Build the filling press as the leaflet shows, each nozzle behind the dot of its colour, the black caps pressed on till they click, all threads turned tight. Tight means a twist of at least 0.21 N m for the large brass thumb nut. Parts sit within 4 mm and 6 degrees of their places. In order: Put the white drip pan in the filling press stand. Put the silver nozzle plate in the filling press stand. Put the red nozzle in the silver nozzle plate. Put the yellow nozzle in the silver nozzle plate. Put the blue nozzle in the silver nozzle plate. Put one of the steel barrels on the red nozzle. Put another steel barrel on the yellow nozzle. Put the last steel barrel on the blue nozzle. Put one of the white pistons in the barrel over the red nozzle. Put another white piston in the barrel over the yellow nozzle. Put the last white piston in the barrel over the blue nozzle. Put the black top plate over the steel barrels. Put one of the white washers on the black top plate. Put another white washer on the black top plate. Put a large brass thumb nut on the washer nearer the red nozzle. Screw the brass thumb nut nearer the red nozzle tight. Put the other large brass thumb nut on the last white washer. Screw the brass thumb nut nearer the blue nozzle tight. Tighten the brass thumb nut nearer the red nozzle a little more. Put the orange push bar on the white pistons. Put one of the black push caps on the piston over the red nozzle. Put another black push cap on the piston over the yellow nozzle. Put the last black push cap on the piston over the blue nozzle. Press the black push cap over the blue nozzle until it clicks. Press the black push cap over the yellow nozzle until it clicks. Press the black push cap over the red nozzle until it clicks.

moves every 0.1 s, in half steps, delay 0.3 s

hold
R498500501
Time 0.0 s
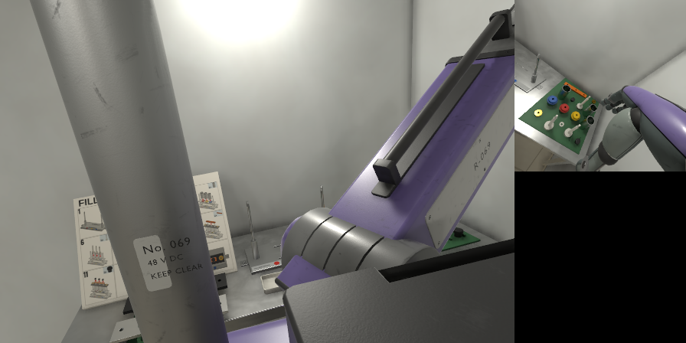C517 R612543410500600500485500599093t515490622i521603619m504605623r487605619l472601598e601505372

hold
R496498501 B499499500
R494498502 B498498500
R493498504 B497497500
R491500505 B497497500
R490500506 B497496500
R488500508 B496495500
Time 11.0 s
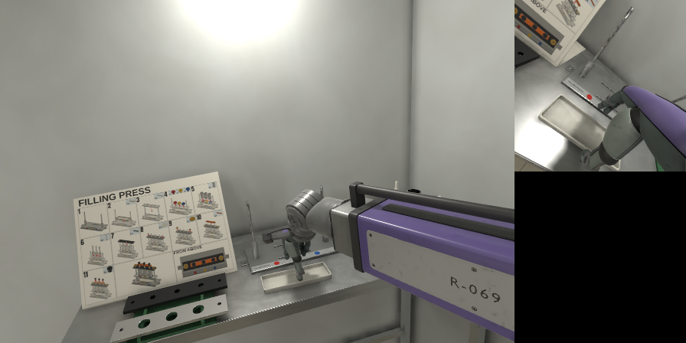C517 R508618408500600500485500599075t515502622i523592622m506593623r492531578l482532571e529566360

hold
R504496499
hold
R504496499
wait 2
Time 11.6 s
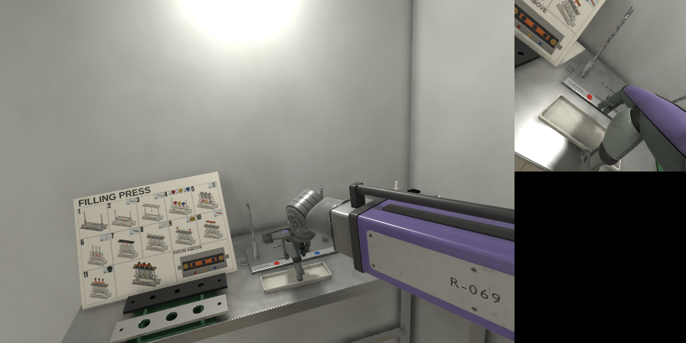C517 R508618408500600500485500599075t515502622i523592622m506593623r492531578l482532571e529566360

R500512500
R499524498
R499534498
R500534497
R502526499
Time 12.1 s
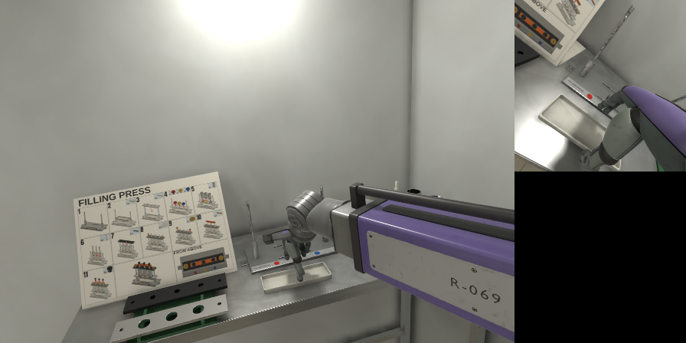C517 R508619409500600500485500599075t515502622i523592622m506593623r492531578l482532571e529566360

R502516499
hold
R503500500
hold
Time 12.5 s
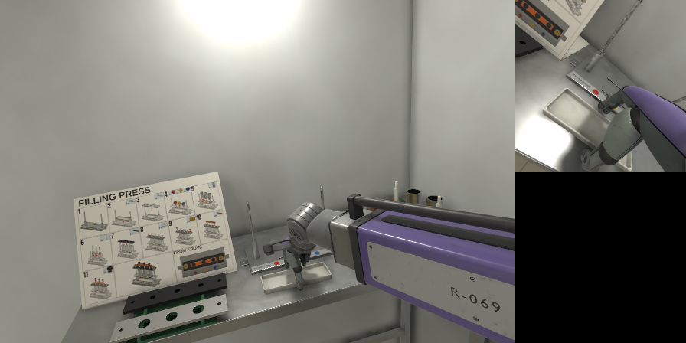C517 R507625408500600500485500599075t515502622i523592622m506593623r492531578l482532571e529571360

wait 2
Rt500504500i500497501m500497500
Rt500505500i500495501m500496500
Rm500496500
Rt500503500i500496500m500495500
Rt500502500m500495500
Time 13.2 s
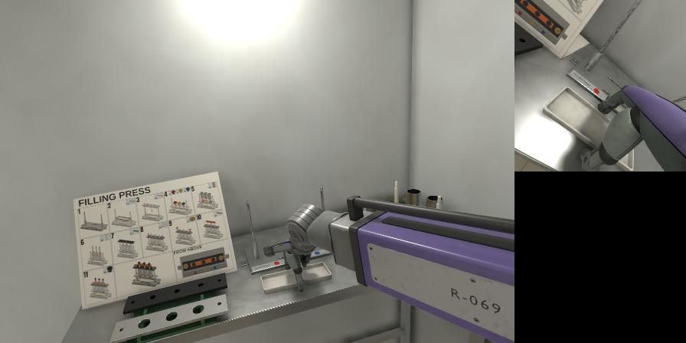C517 R507626408500600500485500599071t515505622i523590623m506591623r492531578l482532571e529572361

Rt500502500i500497500m500495500
Rt500502500i500495500m500495500
Rt500503500i500494500m500495500
Rt500503500m500495500
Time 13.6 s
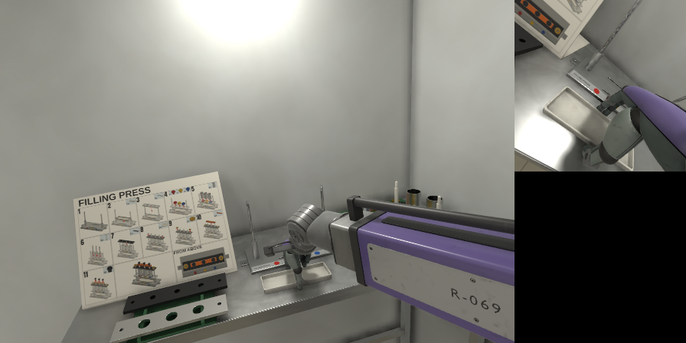C517 R507626408500600500485500599062t515508622i523586623m506585623r492531578l482532571e529572361

Rt500504500i500495500m500494500
Rt500501500i500499500m500499500
Rt500510499i500496500m500496499r500499498l501500499
Rt501519497i499492500m500492498r500499496l501499496
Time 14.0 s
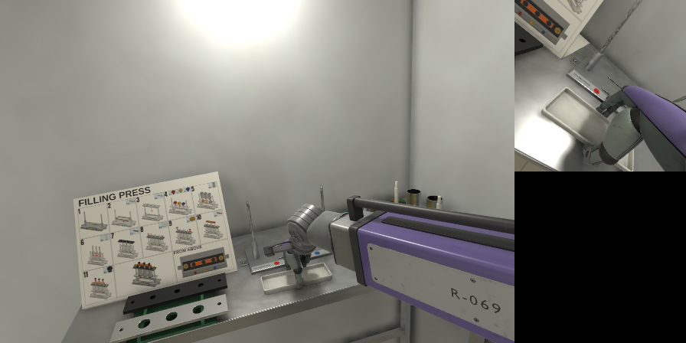C517 R507626408500600500485500599055t515510622i523580623m506580623r492531578l482532571e529572361

Rt501524495i499488499m500488497l502499496
R503490500t501522496r500499496l502499496
R504474502t501523496i499486499m500486497r500499496l502500496
R513466518r500499496l501499496
R525468541t501524495r500499496l501499496
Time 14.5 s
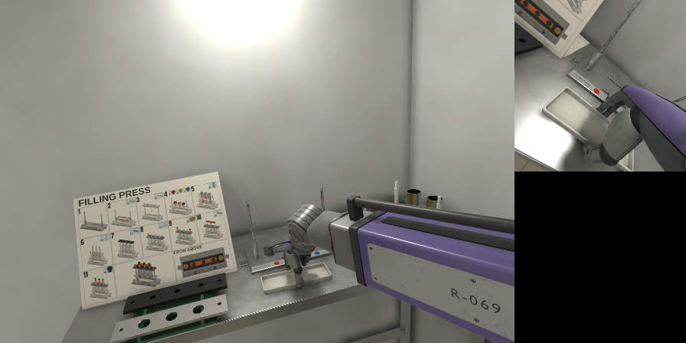C517 R507626408500600500485500599053t515513622i523580623m506580623r492530575l483531567e529572361

R531478566500498500500r500499496l501499496
R524486577500496500500
R511490580t502524495r500499496l500500498
R502492578501498502500
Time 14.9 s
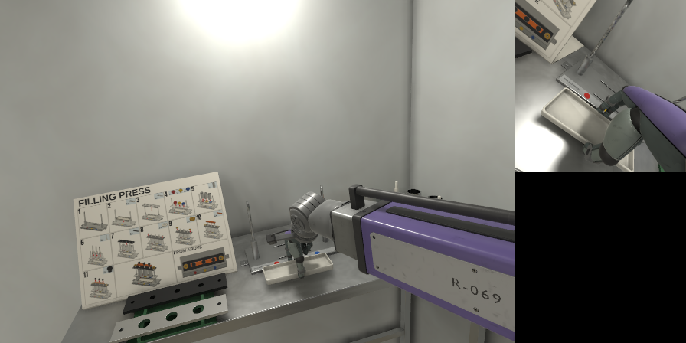C517 R510620414500600500485500599053t515512622i523579623m507579623r492529571l484530562e531568364

R495492576501498502500r500499496l500501498
R489494576
R490498565500498500500
R493506546m499487497r500500497l500500499
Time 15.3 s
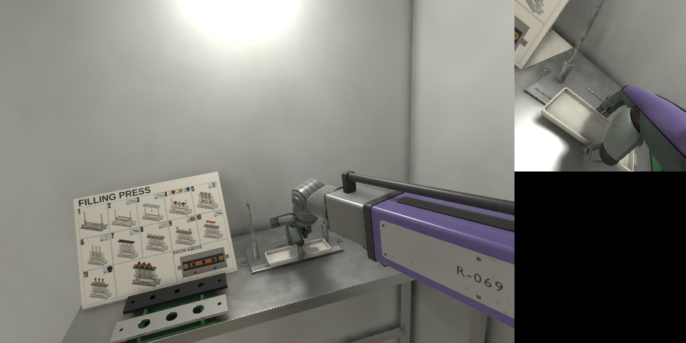C517 R512619429500600500483500599053t515512622i523579623m507579623r492528568l483530559e532567378

R497508524
R499506508
hold
hold
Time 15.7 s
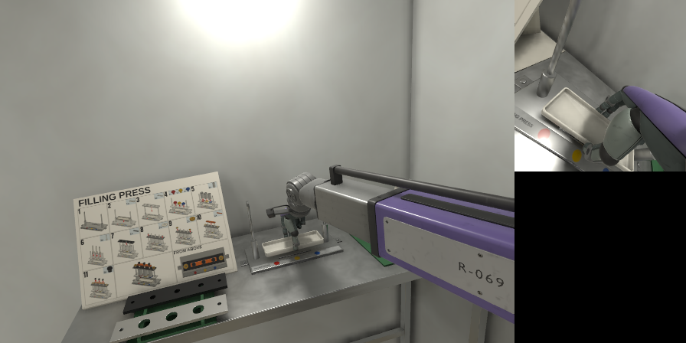C517 R510620440500600499482501598053t515512622i523579623m506579623r492528565l483531557e530567391

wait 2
R500502500501498502500
R498508504
R498512504500498503500
R500510500
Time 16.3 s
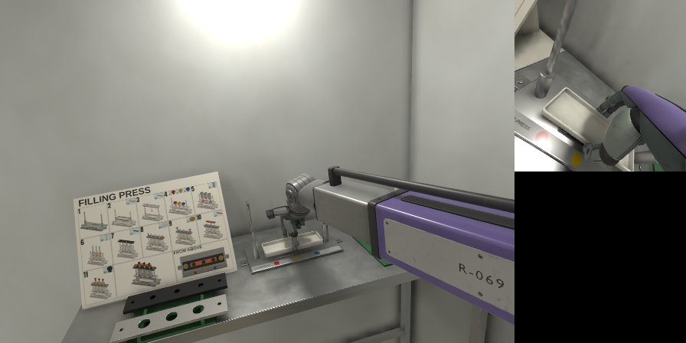C517 R510620441500600500482500598053t515512622i523579623m506579623r492528564l483531556e529568392

R502506499
hold
hold
hold
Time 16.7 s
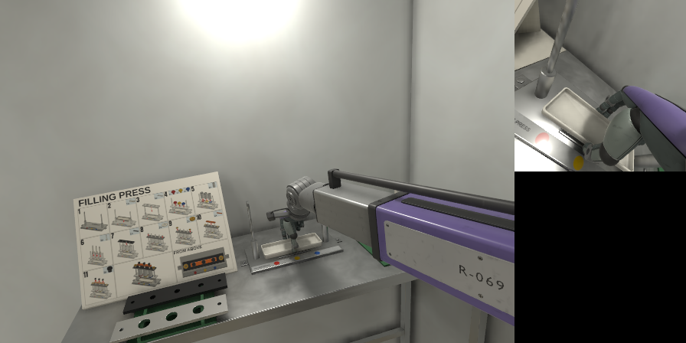C517 R509623442499600499480500598053t515512622i523579623m506579623r492528564l483531556e530570393

R503498497t501512499i500493500m500493499
R503500497t501500500i500501500m500501500r500500501
Rt500499500r500500501
Ri500501500m500501500r500500499
Rt499499500r500500499
Ri500501500m500501500
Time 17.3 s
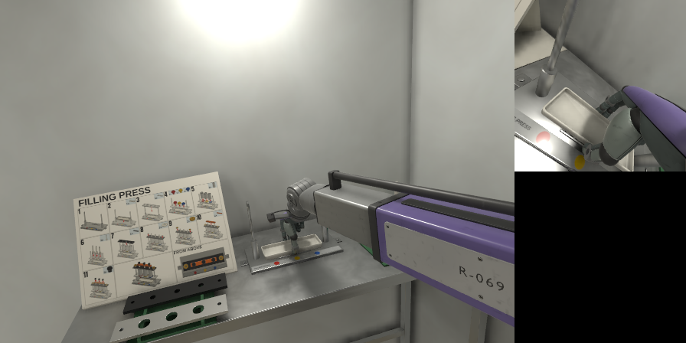C517 R509623442499600500480500598056t516510623i523581623m506581623r492528565l483531557e530571392

R502496499t500495500i500505500m500505500r500500501l500500501
R502492499t500492499i500508500m500510500r500500503l500501505
R502476499t500495499m500508499r499502507l500499507
R502456499t500499499l500501509
R502428499m500501500r499501505l500500504
R499404496r500501503l500501503
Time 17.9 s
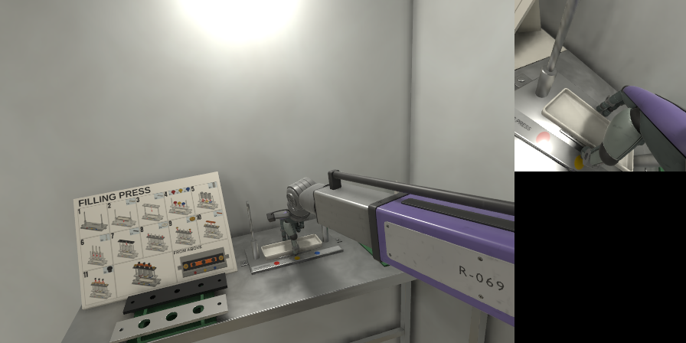C517 R509622442499600499480500598071t516503622i524589623m506589623r492528568l483531560e530569392

R493388492r500501503l500501502
R488384486r500501503
R479384482r500501503l500501502
R469388474r500501503l500501505
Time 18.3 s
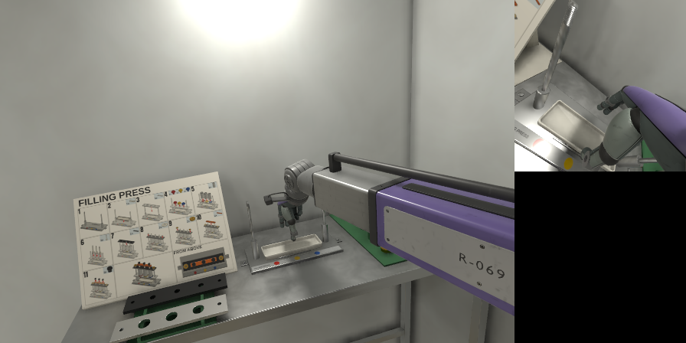C517 R508606441499600500481500598070t515505622i524589623m506591623r492530574l482531565e529556392

R456398464
R445408455
R433426447
R421442439
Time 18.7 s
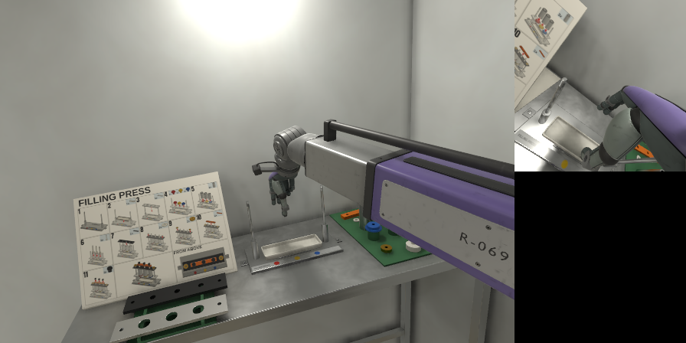C517 R502584436499600500481500598070t515505622i524589623m506591623r492531578l482532570e524538388

R412462433499500498500
R410478430
R409494428500500500500
R410506430
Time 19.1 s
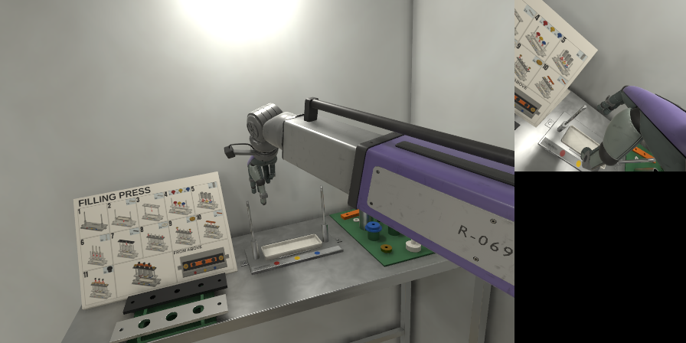C517 R489573427499600500481500598070t515505622i524589623m506591623r492531579l482532570e515529382

R410516430
R410522430
R410530430500500500500
R414536432
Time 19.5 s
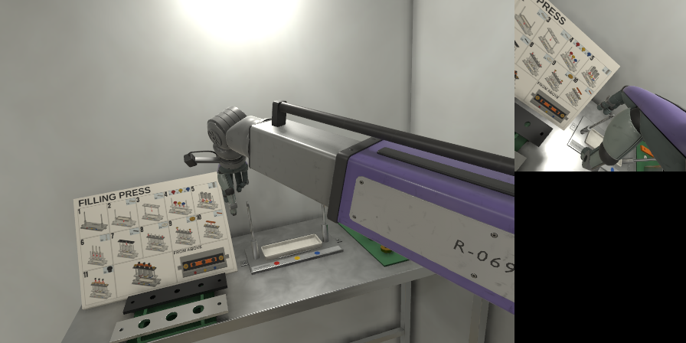C517 R471573414500600500481500598070t515505622i524589623m506591623r492531579l482532570e499528370

R417542435
R418550436
R422562441
R431572446
